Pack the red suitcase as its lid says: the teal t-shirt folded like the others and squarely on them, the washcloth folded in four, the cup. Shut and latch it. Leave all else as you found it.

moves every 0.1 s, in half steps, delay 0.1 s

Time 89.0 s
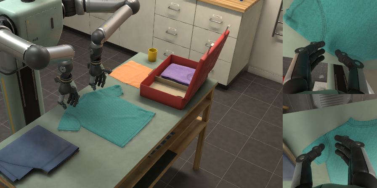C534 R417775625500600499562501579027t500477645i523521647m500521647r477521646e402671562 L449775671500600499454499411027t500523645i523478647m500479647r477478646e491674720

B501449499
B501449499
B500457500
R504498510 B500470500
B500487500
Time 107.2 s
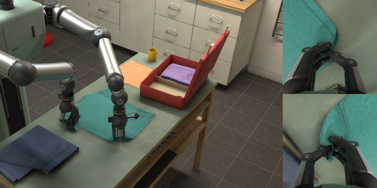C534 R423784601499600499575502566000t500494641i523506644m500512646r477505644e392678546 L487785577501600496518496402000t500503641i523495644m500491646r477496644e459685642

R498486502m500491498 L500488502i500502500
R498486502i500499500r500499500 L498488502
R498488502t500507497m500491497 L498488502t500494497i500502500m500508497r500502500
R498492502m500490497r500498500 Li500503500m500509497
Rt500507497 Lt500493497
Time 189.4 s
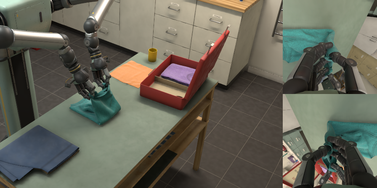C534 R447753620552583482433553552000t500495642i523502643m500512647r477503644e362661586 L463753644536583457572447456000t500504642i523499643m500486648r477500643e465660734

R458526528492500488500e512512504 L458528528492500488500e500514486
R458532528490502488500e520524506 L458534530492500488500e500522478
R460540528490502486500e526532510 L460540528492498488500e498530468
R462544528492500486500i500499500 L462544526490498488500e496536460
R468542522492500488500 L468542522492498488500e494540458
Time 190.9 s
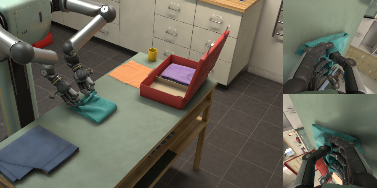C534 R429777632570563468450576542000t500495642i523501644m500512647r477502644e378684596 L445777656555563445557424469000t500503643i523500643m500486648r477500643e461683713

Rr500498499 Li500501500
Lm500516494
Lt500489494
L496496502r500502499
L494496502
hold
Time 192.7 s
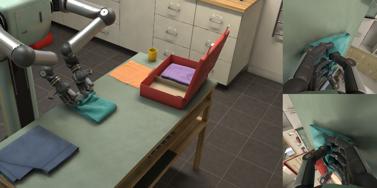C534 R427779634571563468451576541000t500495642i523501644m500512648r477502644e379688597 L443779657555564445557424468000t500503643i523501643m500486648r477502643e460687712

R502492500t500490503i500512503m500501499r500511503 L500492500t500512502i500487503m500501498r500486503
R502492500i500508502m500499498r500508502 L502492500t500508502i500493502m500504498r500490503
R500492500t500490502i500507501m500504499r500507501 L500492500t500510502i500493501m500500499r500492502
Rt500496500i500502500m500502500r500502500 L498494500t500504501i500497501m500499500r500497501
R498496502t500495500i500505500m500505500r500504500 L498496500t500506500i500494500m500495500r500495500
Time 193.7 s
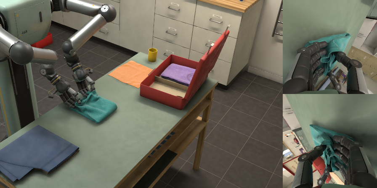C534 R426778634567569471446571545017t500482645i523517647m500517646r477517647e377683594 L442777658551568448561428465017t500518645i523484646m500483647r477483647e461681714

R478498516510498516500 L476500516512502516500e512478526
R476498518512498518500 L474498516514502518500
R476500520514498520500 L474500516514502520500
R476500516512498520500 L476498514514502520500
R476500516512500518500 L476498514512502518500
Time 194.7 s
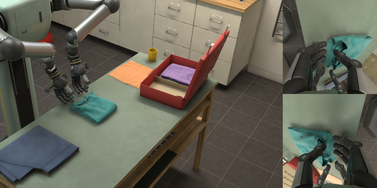C534 R416777642544589488428543554018t500482645i523517647m500517646r477517647e370675589 L431778665527589463576457452018t500519645i523483646m500483647r477483647e465674724

R484480510506498512500 L484480512508500510500
R486478508506498510500 L484478512508500510500
R486476510508500510500 L486476508508502510500
R488480508506500508500 L490480508506502508500
R494490504
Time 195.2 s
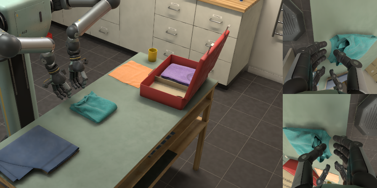C534 R412772644535594495423532556018t500482645i523517647m500517646r477517647e367671587 L427772668517594469579468448018t500519645i523483646m500483647r477483647e466669728

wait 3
R498498502
hold
hold
L500500500
hold
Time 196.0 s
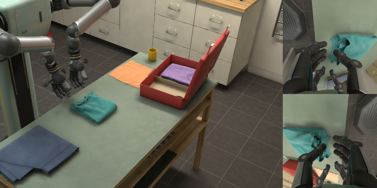C534 R412772645534594495423531556018t500482645i523517647m500517646r477517647e367670587 L427772668516594470579469448018t500519645i523483646m500483647r477483647e466668729

hold
hold
R510492494502500504500 L508492492502500502500
R520488486504500506500 L520486484504500506500
R526488482506500506500 L526486480506500508500
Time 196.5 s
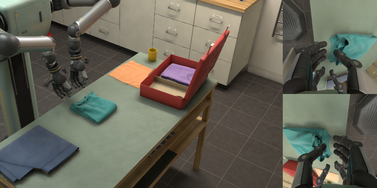C534 R414770643532595497422528556018t500482645i523517647m500517646r477517647e365669586 L430771666515595471580472447018t500519645i523483646m500483647r477483647e466668731

R526488482506500508500 L526488480506500508500e502492514
R526488482504498508500 L526490480504500508500e500492510
R526492482504498508500 L526492480504500508500
R526494482504500506500 L528494480504502506500
R526496482506500506500 L528494480504502506500
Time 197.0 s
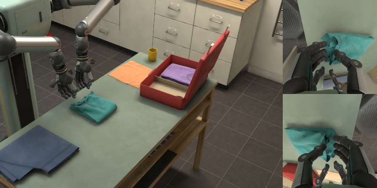C534 R421768638525597501420520557018t500482645i523517647m500517646r477517647e363668584 L437768661507597476581480445018t500519645i523483646m500483647r477483647e467666733

R530498480506500508500e502496502 L528498480506500508500
R532500478504500508500 L532500478506500508500
R534502476504500506500 L534502476504500506500
R536504474506498506500 L538502474504500506500
R538504474506498508500 L538504474504500506500
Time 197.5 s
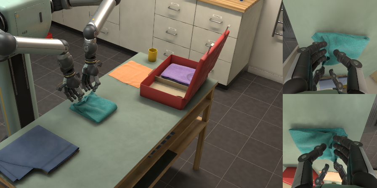C534 R431769632518598507419511557018t500482645i523517647m500517646r477517647e364669585 L447769654500598481582489444018t500519645i523483646m500483647r477483647e466667732

R536506476504500508500 L536506474504502506500
R530508480504500506500 L530508478504502506500e494504474
R526508482504500504500 L526508482504500506500
R516508488502500504500 L516508488504500504500
R508512494502500504500 L508512494502500504500
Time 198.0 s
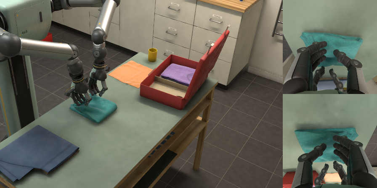C534 R438771626513599511418504557018t500482645i523517647m500517646r477517647e368670588 L454771649495599485582495443018t500519645i523483646m500483647r477483647e465668727

R506514496502500502500 L504514498502500504500
R502518498502500502500 L502520500
R500522500502500504500 L500522498502500502500
R500522500 L500522498502500502500
R500516502 L500516502
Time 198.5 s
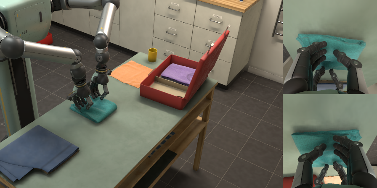C534 R440776625509599513418500557018t500482645i523517647m500517646r477517647e371674589 L455776648492599487582499443018t500519645i523483646m500483647r477483647e465672724

R496512504 L496512504
R488508506500500500500 L490508508500500500500
R482506510 L484506512
R480504514 L480504514
R476504516 L476504516
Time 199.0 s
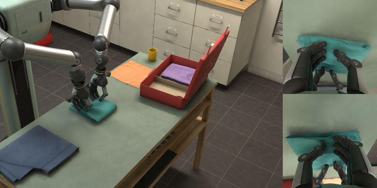C534 R437779627509599513418500557018t500482645i523517647m500517646r477517647e371676589 L453780649491599487582500443018t500519645i523483646m500483647r477483647e465674724

R476502516 L476502516
R476502516 L476502516
R478504514 L478504516
R478504514 L478504516
R478502516e496498496 L478502516
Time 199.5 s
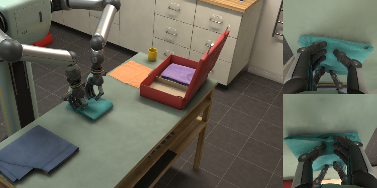C534 R431781631509599513418500557018t500482645i523517647m500517646r477517647e368677587 L447781654491599487582500443018t500519645i523483646m500483647r477483647e466675727

R478502516e498494498 L480502514
R480502514e498498498 L480502514
R484502512e498506498 L482504512
R486504510 L484504510
R488506508 L488504508
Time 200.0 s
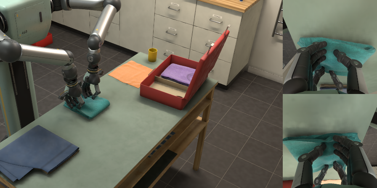C534 R427782634509599513418500557018t500482645i523517647m500517646r477517647e367677586 L442782657491599487582500443018t500519645i523484646m500483646r477483647e467676729

R490506506 L490506508
R492504506m500500501 L492506506
R494500504 L496500504i500498501m500499500
R496494502 L498494502
R498486500 L498484502e498486498
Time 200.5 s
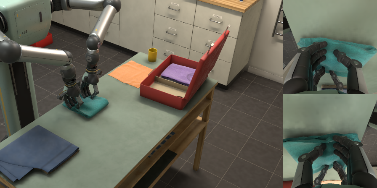C534 R425782635509599513418500557017t500481645i523517646m500516647r477517647e367677586 L441782658491599487582500443018t500519645i523484646m500483646r477483647e467676729

R500476500502500502500m500501500 L498474500502500502500
R500464500 L500466500
R500456500502498502500 L502458500502500502500
R502450500502498504500 L500450498i500501500
R502448498 L502448498502500504500
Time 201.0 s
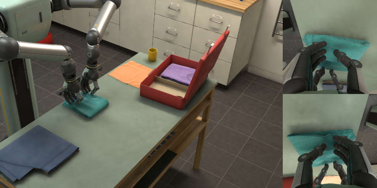C534 R426772635507599515417497556018t500481645i523517646m500517647r477517647e365672586 L441773658490599489582502443018t500519645i523483647m500483646r477483647e466670730

R500466500 L502466500
L500486500
hold
hold
hold
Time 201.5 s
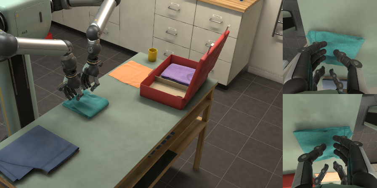C534 R426768635506599515417497556018t500481645i523517646m500517647r477517647e365669586 L442768657488599489582504443018t500519645i523483647m500483646r477483647e466668731

hold
R498498500
hold
R500500500
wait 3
B503500500
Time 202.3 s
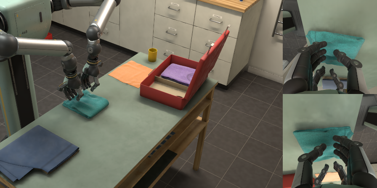C534 R426769635506599515417497556018t500481645i523517646m500517647r477517647e365669586 L442768658488599489582504443018t500519645i523483647m500483646r477483647e466668731

B512500500
B524500501
B534500502
B541500502
B543500501
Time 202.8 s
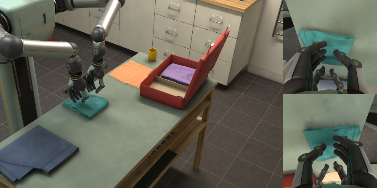C534 R435769629506599515417497556018t500481645i523517646m500517647r477517647e373670581 L451768651488599489582504444018t500519645i523483647m500483646r477483647e473668726

B540500501
B532500501
B522500501
B509500500
hold
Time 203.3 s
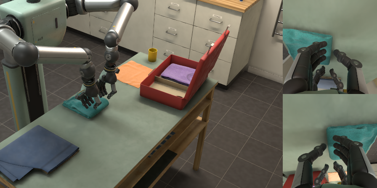C534 R450769619506599515417497556018t500481645i523517646m500517647r477517647e389669570 L466769642488599489583504444018t500519645i523483647m500483646r477483647e489668716

hold
R498498500
hold
L502502498500500500500
hold
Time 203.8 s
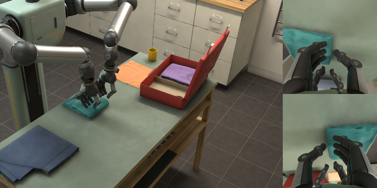C534 R450769619506599515417497556018t500481645i523517646m500517647r477517647e389669570 L465769642488599489583504444018t500519645i523483647m500483646r477483647e489668715

hold
hold
hold
R498502500502500504500t500499500i500501500m500501500r500501500 L498502500502500504500t500501500i500498500m500499500r500499500
R498504500506500508500t500498500i500502500r500502500 L498506500506500508500t500502500r500498500
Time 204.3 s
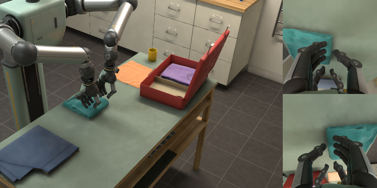C534 R450768619506599515417497556018t500481645i523517646m500517647r477517647e389669569 L465768642488599489583504444018t500519645i523483647m500483646r477483647e490668715

R496506500508500510500t500496500i500504500m500503500r500504500 L498506502506502510500t500504500i500496500m500497500r500497500
R496508498508500510500t500499500i500501500m500501500r500501500 L496506502506502510500t500502500i500498500m500499500r500499500
R496508498508498512500t500496500i500504500m500504500r500504500 L496508502508502512500t500504500i500496500m500496500r500496500
R496508500508498514500t500499500i500501500m500501500r500501500 L496510500510502514500t500501500i500499500m500498500r500498500
R496510500508500514500t500495500i500505500m500505500r500504500 L496510500510502514500t500504500i500496500m500495500r500495500
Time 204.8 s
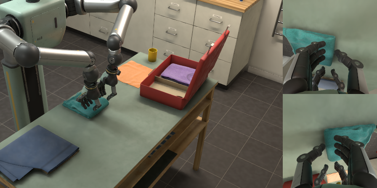C534 R449771618494597523418482554025t500478645i523521646m500521647r477521647e392672571 L464771642476597497580518443026t500523645i523479647m500479647r477479647e489671711

R494510498510500514500t500499500i500501500m500501500r500501500 L496510502510502512500t500501500i500499500m500499500r500499500
R494508498510500512500t500496500i500504500m500504500r500504500 L496508502508502512500t500505500i500496500m500496500r500496500
R496506498508500512500t500499500i500501500m500501500r500501500 L496508502508500512500t500502500i500499500m500499500r500499500
R496506500506500510500t500496500i500504500m500504500r500504500 L496506502506500510500t500505500i500495500m500496500r500496500
R496506502506498508500t500494500i500505500m500505500r500505500 L496506502506502508500t500505500i500495500m500495500r500495500
